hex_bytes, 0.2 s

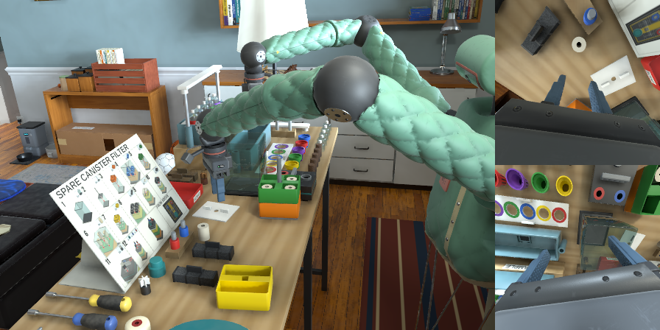R 7 470 1546, 0 100 0, 7 0 -100, 110. L -116 588 1184, 1 100 0, -34 0 94, 44. Base. Camera 717, -2 39 92, 100 5 0

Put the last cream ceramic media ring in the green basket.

80080080080080080000097F7B58CE80080080098D800800800
